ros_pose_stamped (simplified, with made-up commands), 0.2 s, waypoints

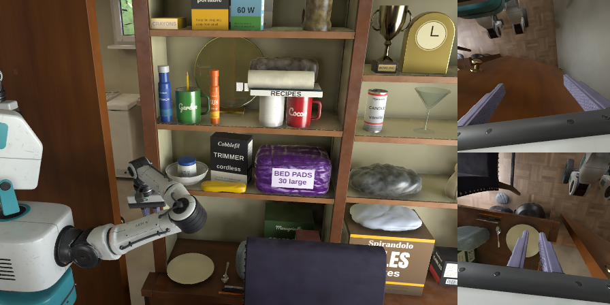R 296 -354 299, 5 -14 -99, 1 99 -14, 22. L 406 241 562, 0 0 -100, 0 100 0, 128. Camera -782 -738 1047, 92 11 -37, 12 -99 0
right_pose: {position: {x: 0.2960, y: -0.3535, z: 0.2985}, orientation: {x: 0.004, y: 0.997, z: -0.070, w: 0.028}}
right_gripper: {position: 0.0222}
left_pose: {position: {x: 0.4057, y: 0.2415, z: 0.5623}, orientation: {x: 0.000, y: -1.000, z: 0.001, w: 0.000}}
left_gripper: {position: 0.1280}

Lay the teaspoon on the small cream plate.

right_pose: {position: {x: 0.3115, y: -0.4199, z: 0.2058}, orientation: {x: 0.004, y: 0.997, z: -0.075, w: 0.030}}
left_pose: {position: {x: 0.4056, y: 0.2413, z: 0.5624}, orientation: {x: 0.000, y: -1.000, z: 0.000, w: 0.000}}
